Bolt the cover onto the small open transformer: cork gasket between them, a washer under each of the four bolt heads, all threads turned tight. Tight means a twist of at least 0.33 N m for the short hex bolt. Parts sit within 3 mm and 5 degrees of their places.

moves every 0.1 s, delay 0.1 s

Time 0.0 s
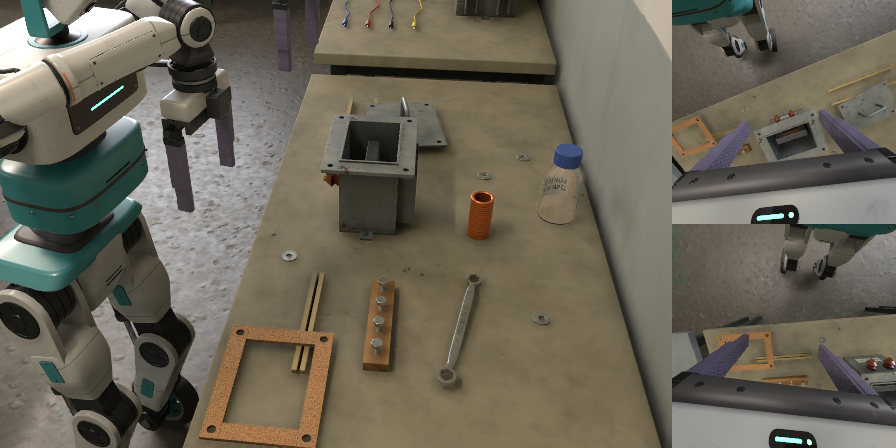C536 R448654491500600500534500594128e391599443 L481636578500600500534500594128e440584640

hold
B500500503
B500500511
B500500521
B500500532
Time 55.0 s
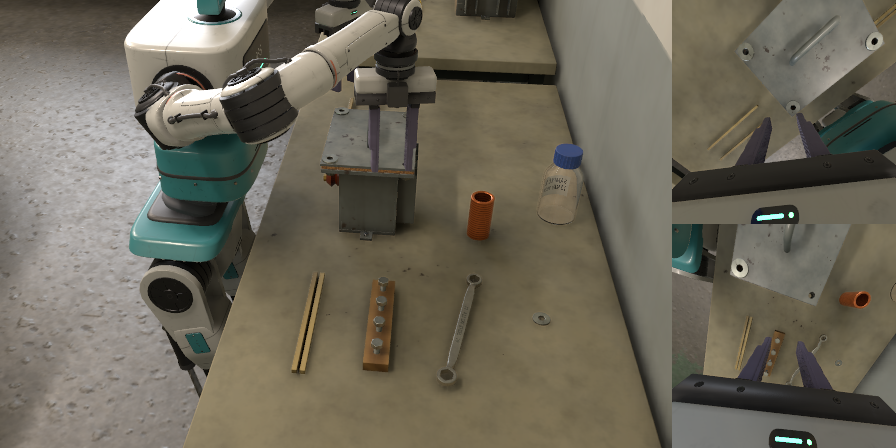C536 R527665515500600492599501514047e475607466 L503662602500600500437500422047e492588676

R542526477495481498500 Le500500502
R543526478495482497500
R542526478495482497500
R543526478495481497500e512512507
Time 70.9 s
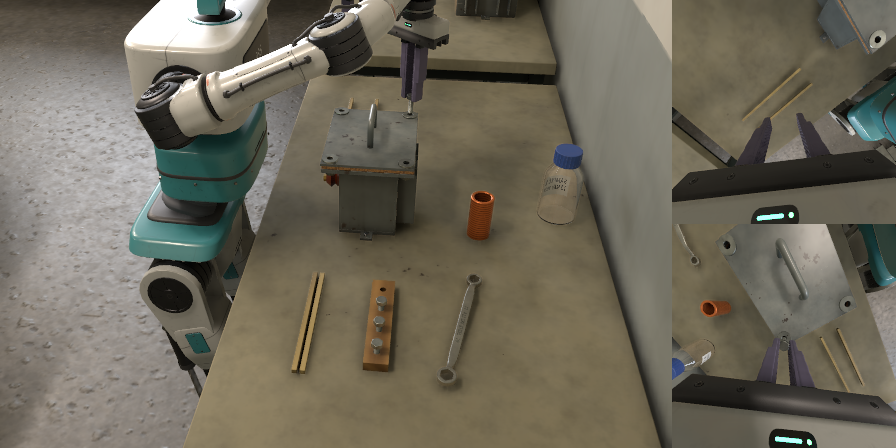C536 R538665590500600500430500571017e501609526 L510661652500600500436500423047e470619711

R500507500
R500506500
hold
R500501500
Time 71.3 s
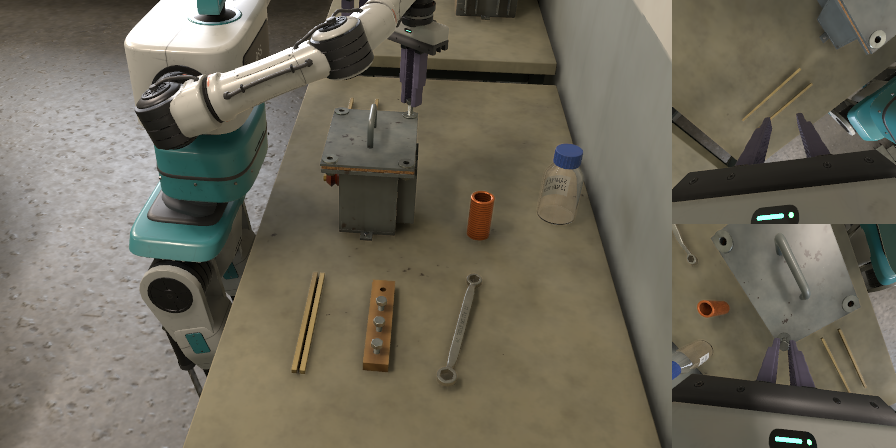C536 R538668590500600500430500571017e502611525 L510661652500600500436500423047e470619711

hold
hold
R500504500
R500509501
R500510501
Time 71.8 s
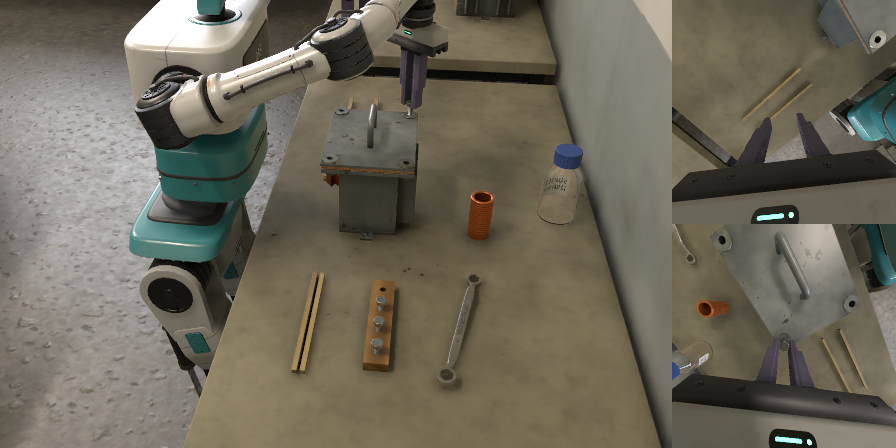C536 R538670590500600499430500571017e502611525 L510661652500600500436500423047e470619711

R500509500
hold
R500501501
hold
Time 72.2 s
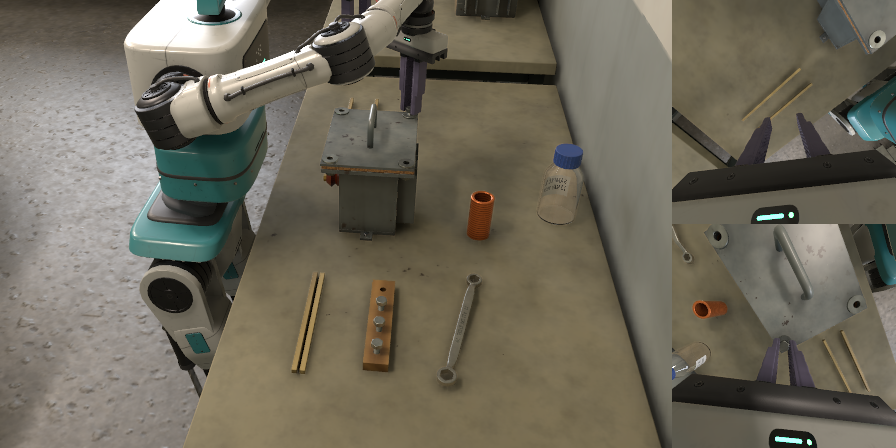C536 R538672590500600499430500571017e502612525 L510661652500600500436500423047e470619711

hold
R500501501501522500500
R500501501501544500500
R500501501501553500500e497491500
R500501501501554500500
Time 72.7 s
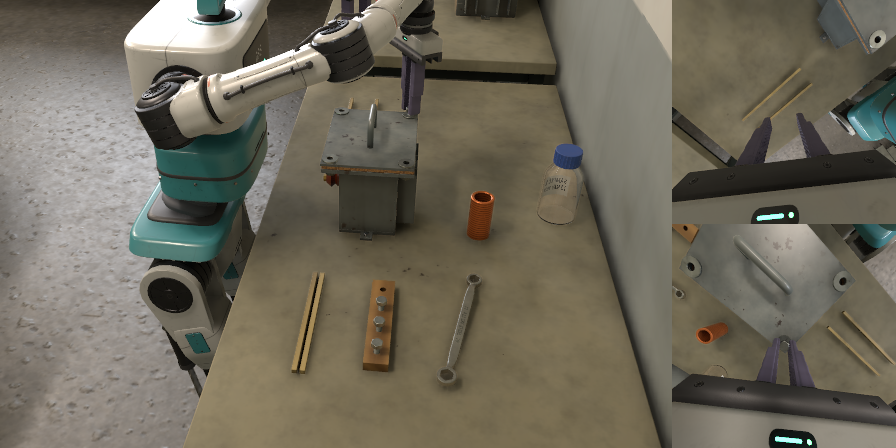C536 R538672590500600500485500599017e501610525 L510661652500600500436500423047e470619711

R500501501501554500500
R500501501500553500500 L500500500
R500501501500553500500
R500501500501554499500
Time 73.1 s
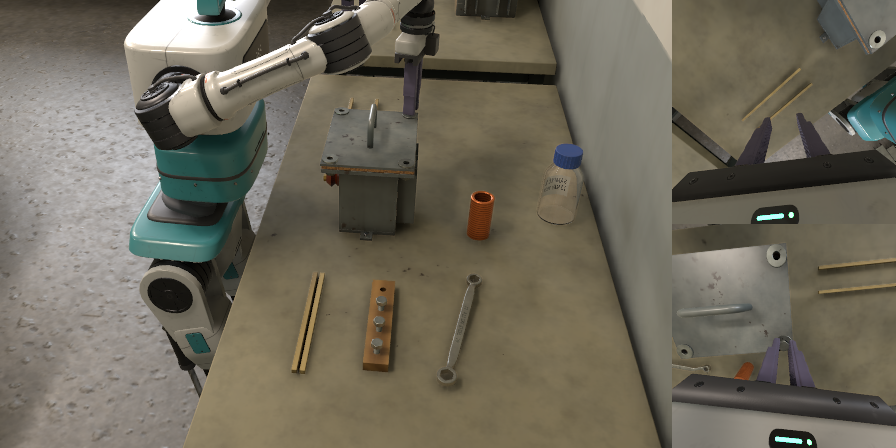C536 R538672590500600500553500585017e500608525 L510661652500600500436500423047e470619711

R500501500500554500500e495489501
R500501500500554500500
R500501501500553500500
R499501501500553500500
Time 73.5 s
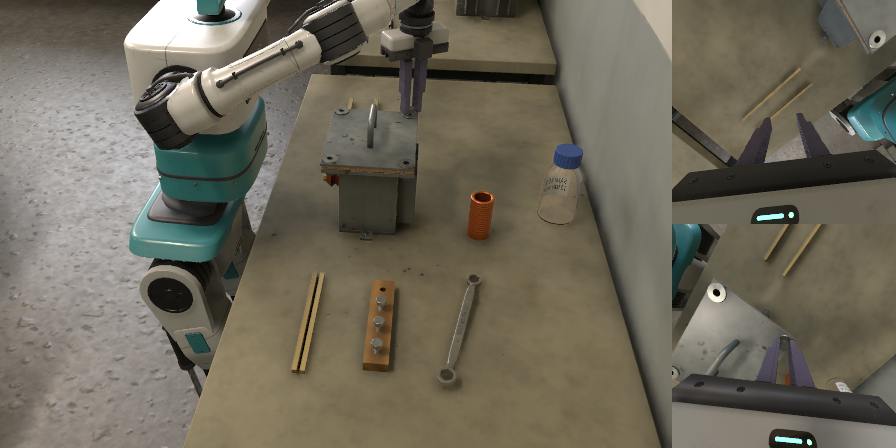C536 R538672590500600500599500510017e498603526 L510661652500600500436500423047e470619711

R499501501500554500500
R499501501500554500500
R499501501500553500500e493488505
R499501501500553500500
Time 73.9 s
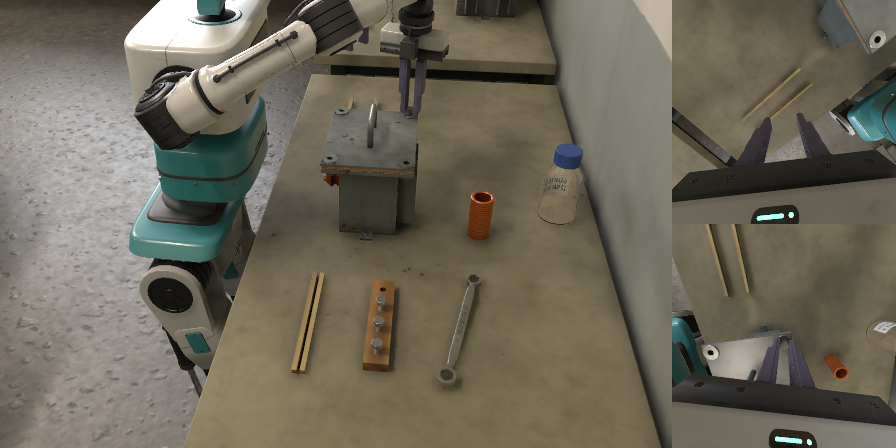C536 R538672590500600500582500443017e496599528 L510661652500600500436500423047e470619711

R499501501500554500500
R499501501500554500500
R499501501500553500500
R499501501500553500500e492490509
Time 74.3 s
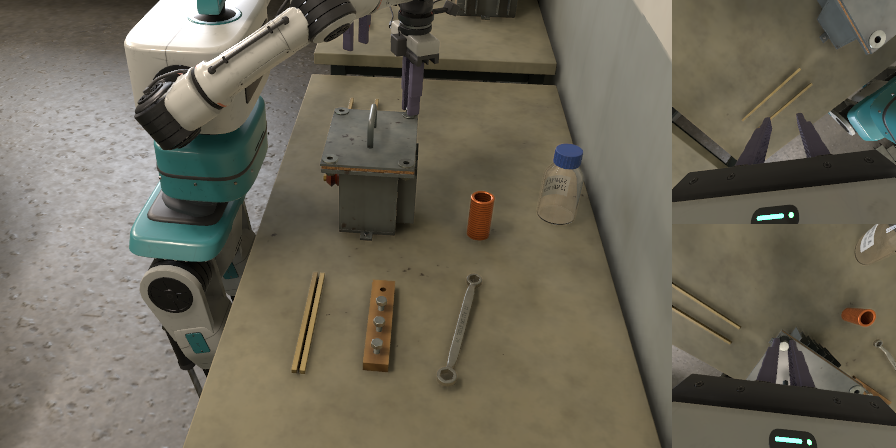C536 R538672590500600500515500401017e493595530 L510661652500600500436500423047e470619711

R499501501500554500500
R500501501500554500500e496496505
R500501502500553500500e500501501
R500501502501553500500
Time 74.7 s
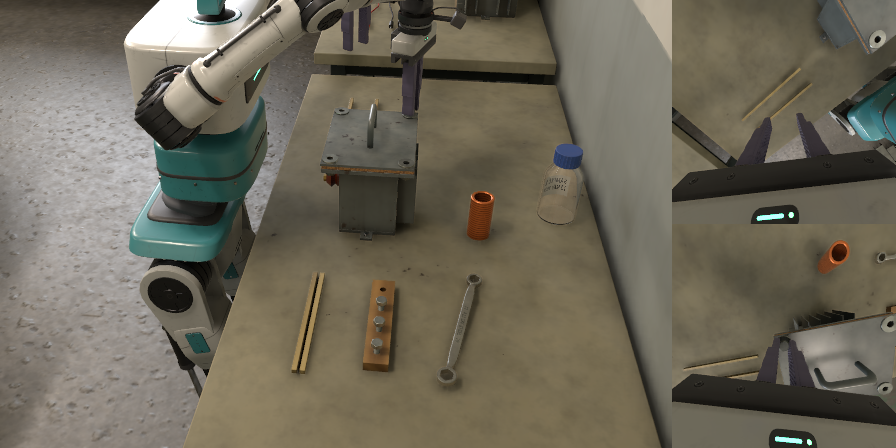C536 R538672590500600500439500421017e491593532 L510661652500600500436500423047e470619711

R500501502501554500500e500500500
R500501501500554500500e501502499
R500501501501553500500e501501499
R500501501501550500500
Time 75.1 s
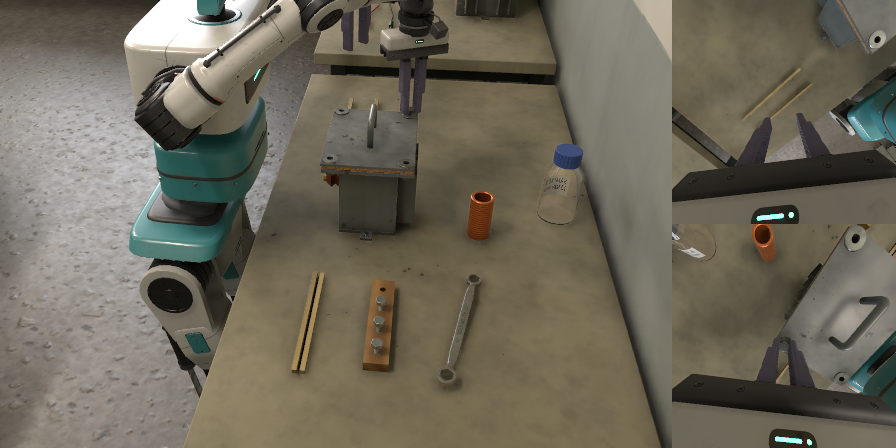C536 R538672590500600500401500490017e491593533 L510661652500600500436500423047e470619711

R500501501501531500500
R500501501500511500500
hold
hold
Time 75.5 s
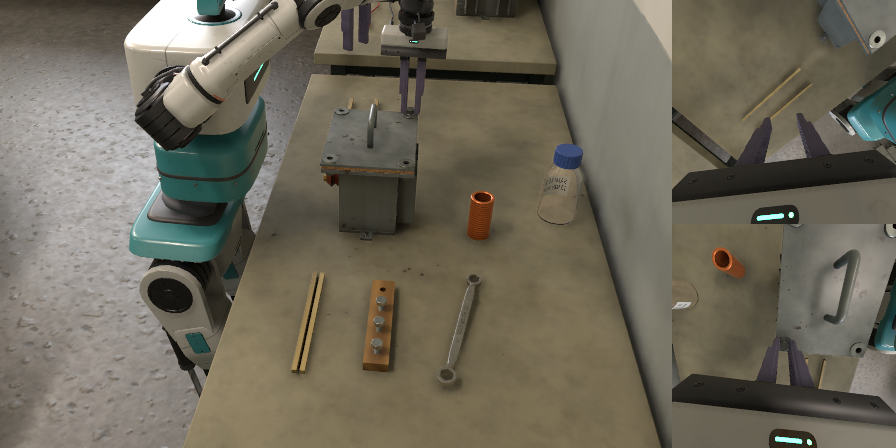C536 R538672590500600500402500518017e490592534 L510661652500600500436500423047e470619711

R500501501500499500519
hold
hold
hold
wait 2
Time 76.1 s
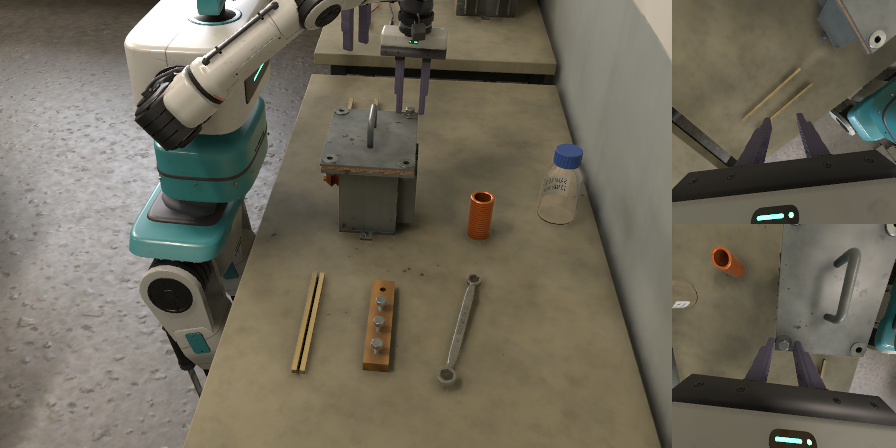C536 R538673591500600500402500518036e490592534 L510661652500600500436499423047e470619711

hold
hold
hold
R500487499500494500500 L501500508
R499473496500487500500 L502500517
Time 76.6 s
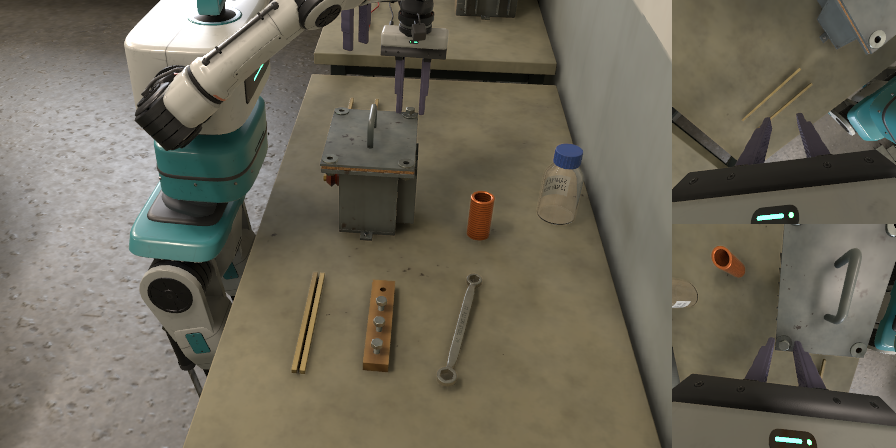C536 R538672590500600500401500516036e490591534 L510661652500600500436500423047e470620711

R497465484500476500500 L503500523
R494466471500465500500 L503500524
R493474459500460500500 L502500519
R492483452500460500500 L502500513
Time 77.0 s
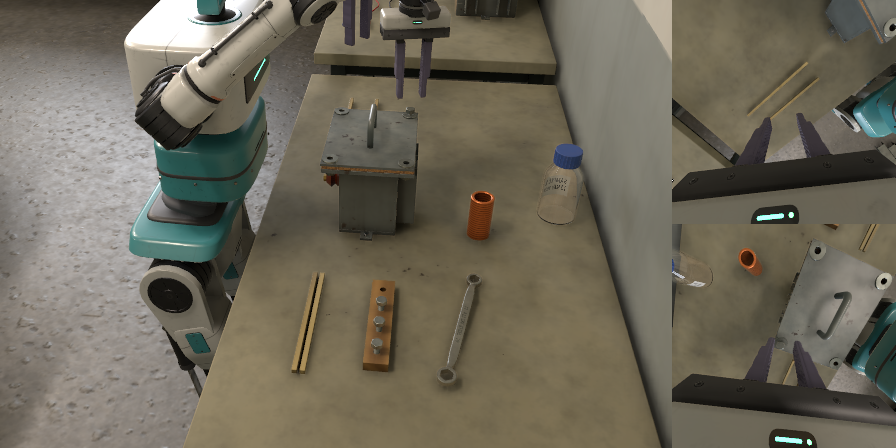C536 R536658581501600500403501475036e487587521 L511661662500600499436499423047e466626714

R490489449500460501500 L501500506
R490493449500460501500
R491499448499460500500
R491505449499460500500 L500500500
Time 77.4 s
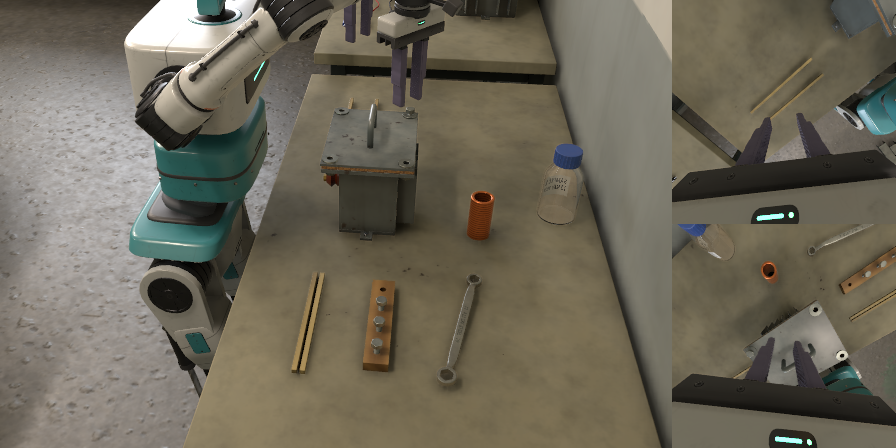C536 R532653559501600501435501424036e484587498 L512661664500600499436499423047e465627714

R491512451499460501500
R491519452500460501500
R491524453500460500500e487521458
R491526455499460500500
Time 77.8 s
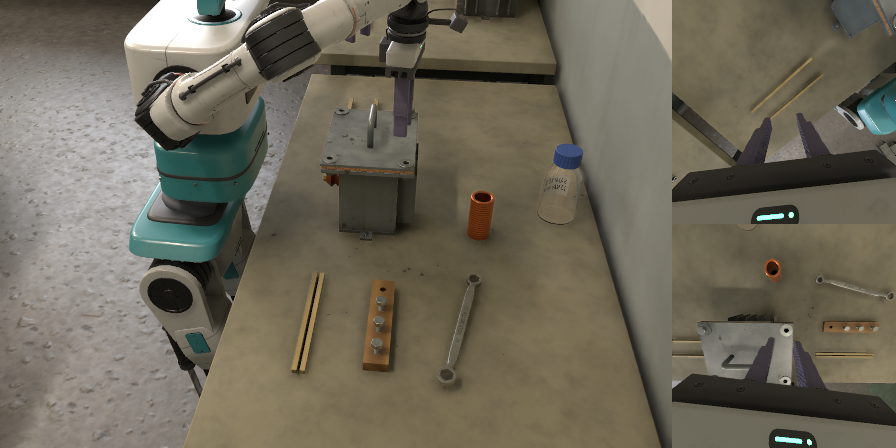C536 R528660537500600501490501401036e478596477 L512661664500600499436499423047e465627714

R492527457499459500500
R493529457499459500500
R492531458500460500500
R492532459500460500500e480525473
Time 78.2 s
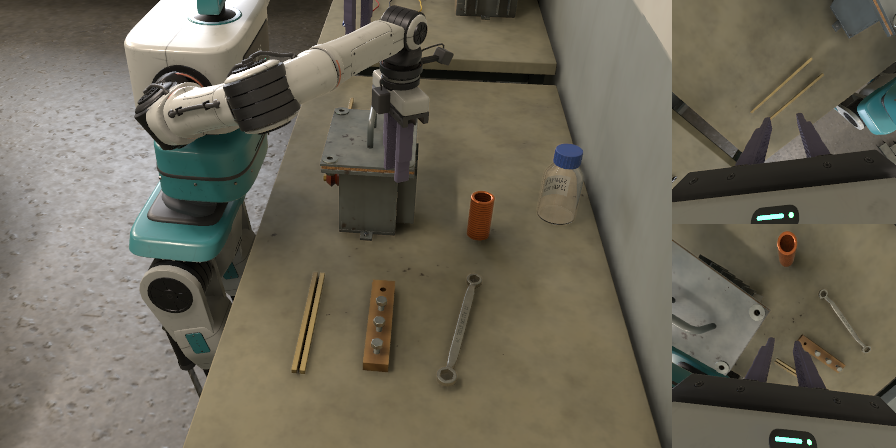C536 R524674516500600501555500417036e471608462 L512661664500600499436499423047e465627714

R493533460499460500500e480523477
R493533461499460500500e479523479
R493534460499459500500
R493534461500460500500
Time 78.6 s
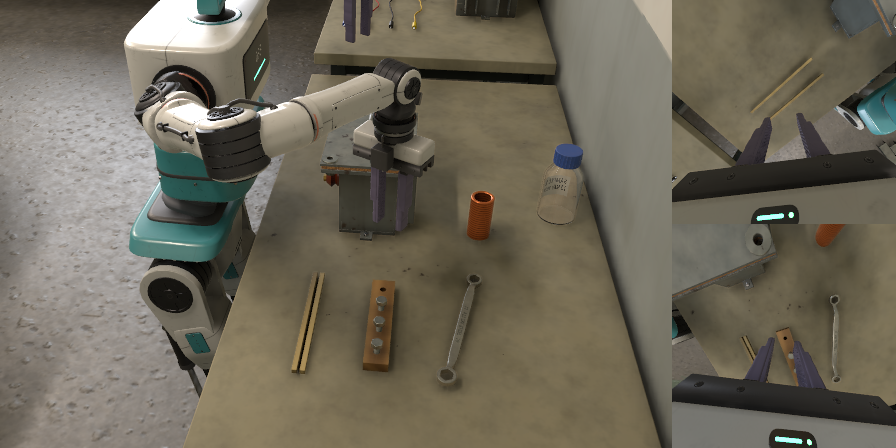C536 R522687501500600500590500456036e462619452 L512661664500600500436499423047e465627714

R493533466500463500500
R495532473499467500500
R497526483499475500500
R498518490499483500500
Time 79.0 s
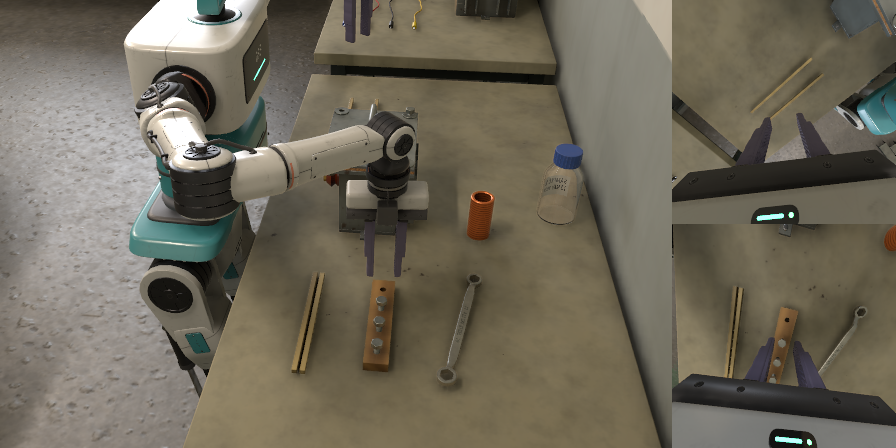C536 R519701487500600500600500507036e455627448 L512661664500600500436499423047e465627714

R499509496500491500500
hold
hold
hold
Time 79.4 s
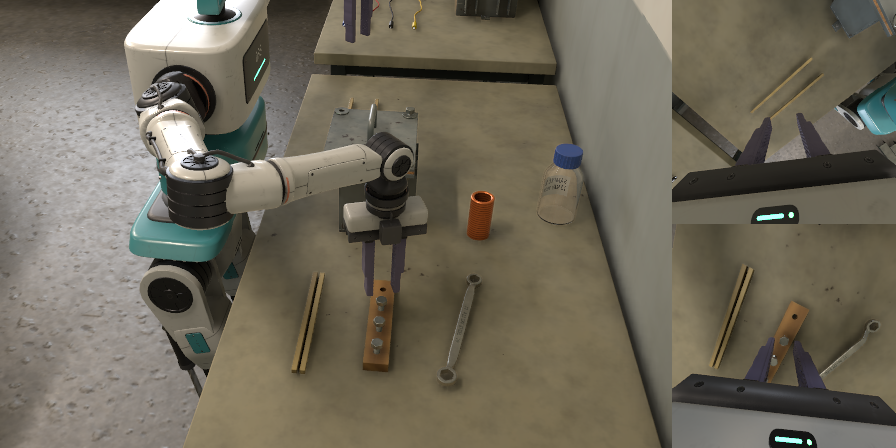C536 R519705486500600500598500518036e454628447 L512661664500600500436500423047e465627714

hold
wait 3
R501507499
R501514499499501500500
R500515500
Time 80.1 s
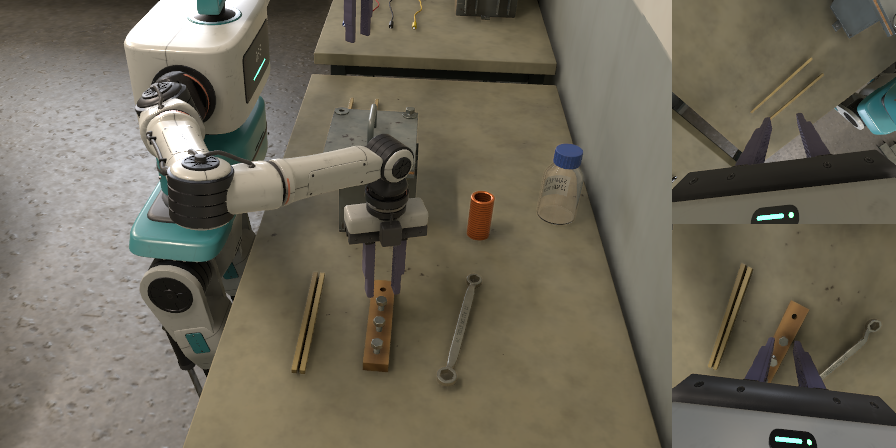C536 R519708485500600500598500518036e455629448 L512661664500600500436500423047e465627714

R500513500e501500500
R500509500
R500505500
hold
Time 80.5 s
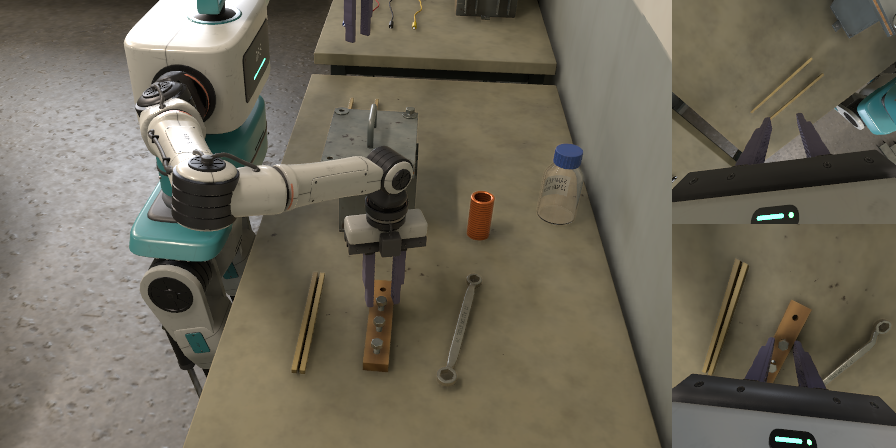C536 R519712485500600500598500517036e456629448 L512661664500600500436500423047e465627714

hold
R500500500
hold
R500500500500500500465
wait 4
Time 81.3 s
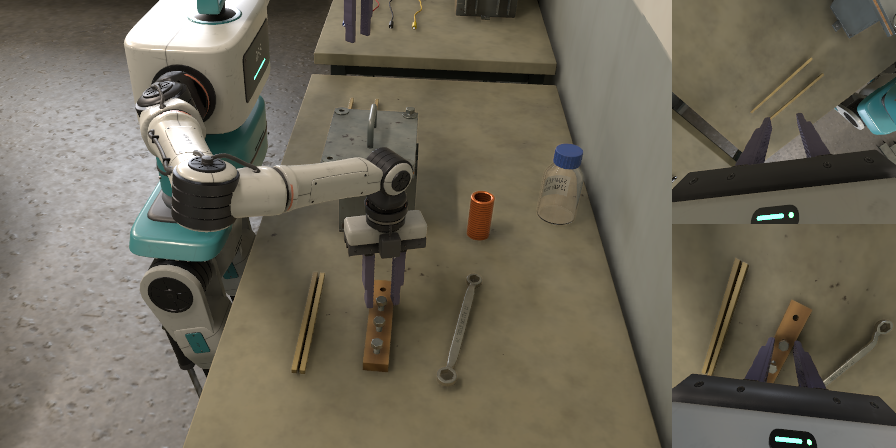C536 R519712485500600500598500517018e456629448 L512661664500600500436500423047e465627714

hold
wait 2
R500487500500498500500
R500472501500494500500
R499459506500485500500
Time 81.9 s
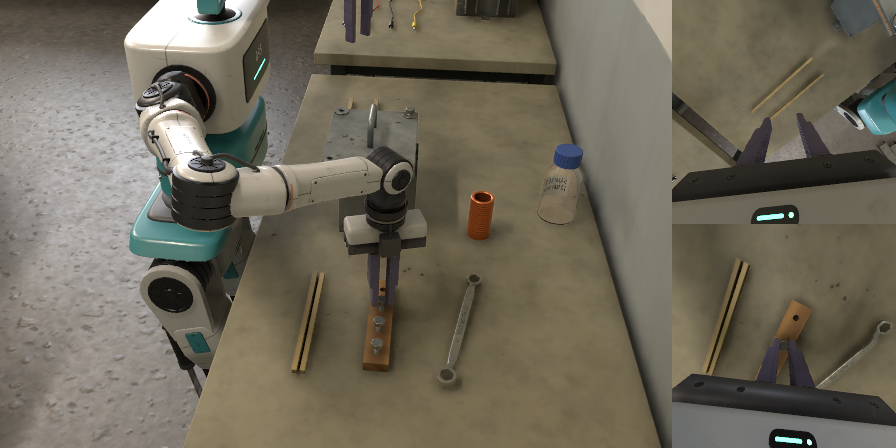C536 R519708485500600500598500520017e455628447 L512661664500600500436500423047e465627714

R498453512500476500500
R497455523500472500500
R495461533500471501500e513480509
R494466539500471501500
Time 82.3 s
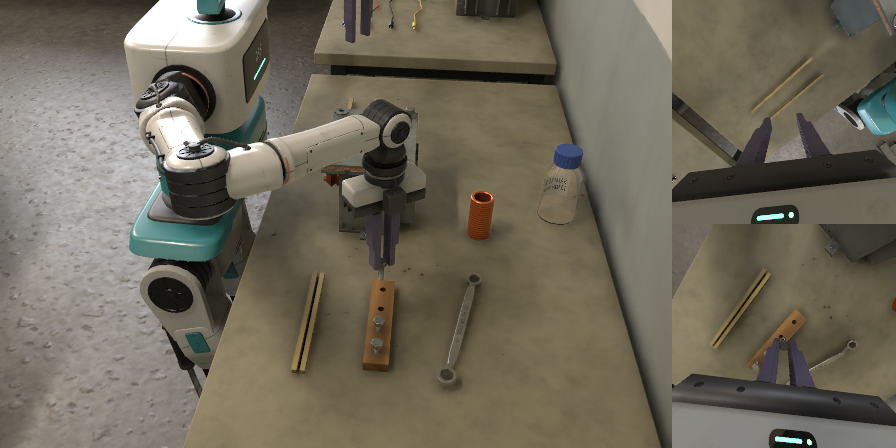C536 R518689493501600500585499553017e457621450 L512661664500600500436500423047e465626714

R494467542500471501500
R494468542500471500500
R494468542501471500500
R493468541501471500500e519479520
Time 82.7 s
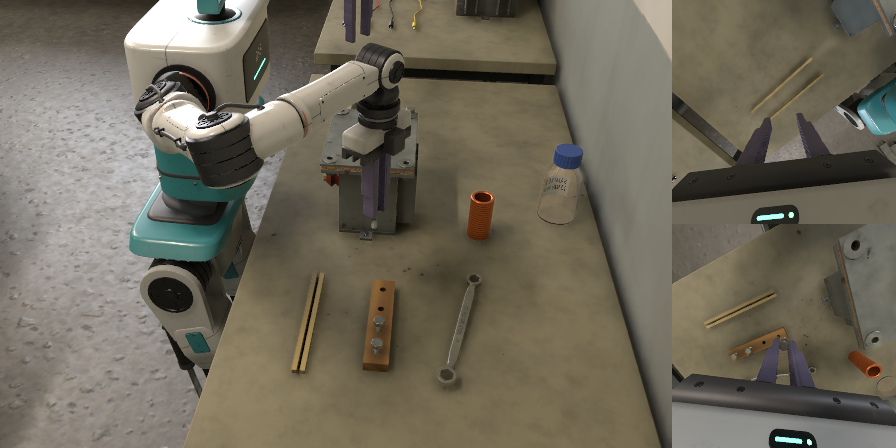C536 R515674511501600499554500584017e466613456 L512661664500600500436500423047e465626714

R494468541500471500500e519477523
R494468542500471501500e520479525
R494468542501471501500
R494468541501471500500
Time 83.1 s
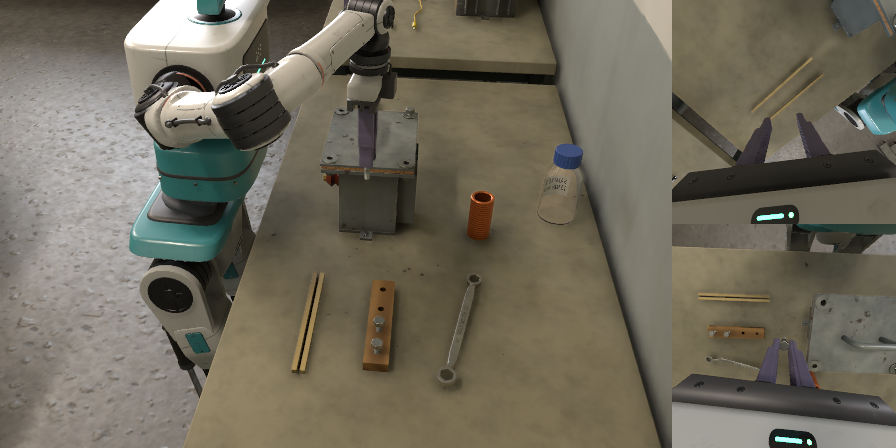C536 R512658531500600500506500600017e475604467 L512661664500600500436500423047e465627714

R494468542500471500500
R493473545500471500500e519483535
R493479548500472500500e518485537
R493488550501472500500e519490539
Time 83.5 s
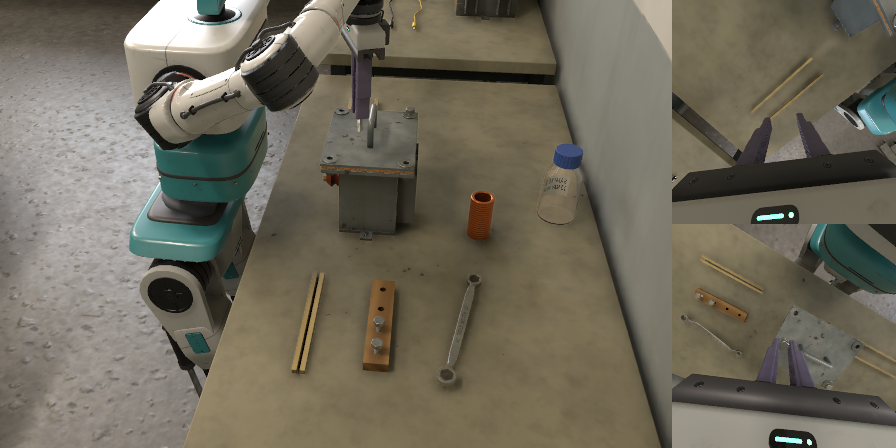C536 R509646551500600499463501593017e483596483 L512661664500600500436500423047e465627714

R493497551501471500500e519495540
R493507551501471500500e519500541
R493514550500471500500e519504541
R493519548500471500500e518509540
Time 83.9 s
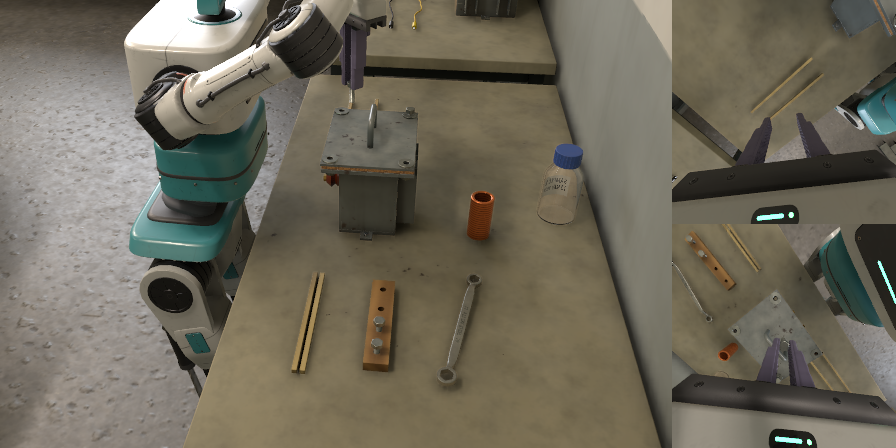C536 R506647570500600499430500572017e492596501 L512661664500600500436500423047e465627714

R493523546501472500500e516512538 L500500500
R494526541501474499500e513514534
R495526534501476499500e511514529
R497522523501482500500e508512519
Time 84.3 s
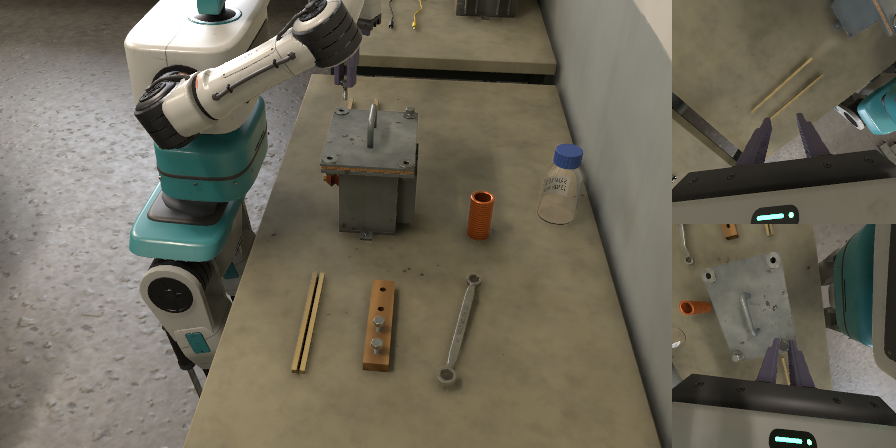C536 R503658590500600499407501537017e498601517 L512661664500600500436500423047e465627714

R499516513501489500500
R499508506501494500500
hold
R500500500500500500500
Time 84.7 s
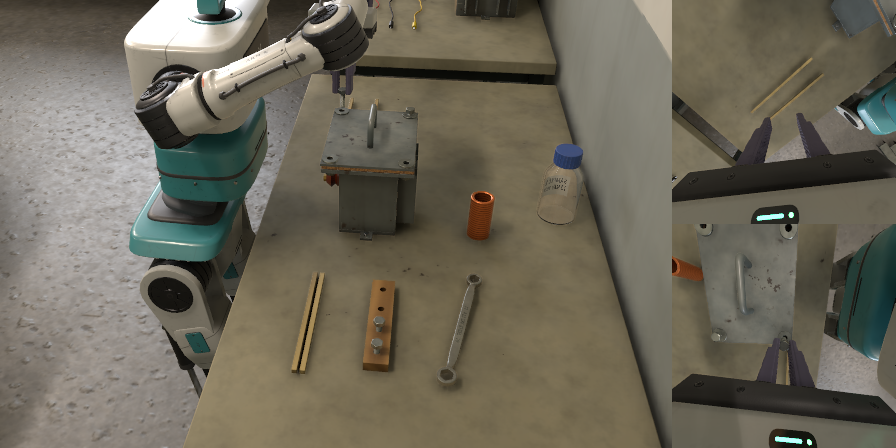C536 R502663595500600500403500522017e499604520 L512661664500600500436500423047e465626714

hold
hold
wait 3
R499503500
R499507499
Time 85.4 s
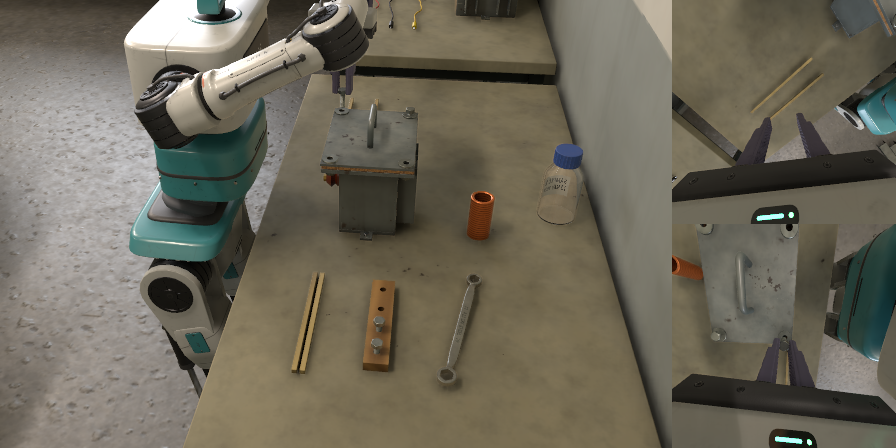C536 R502664595500600500403500523017e499604520 L512661664500600500436500423047e465626714

R500508499
R500507500
R500506500
R500505500
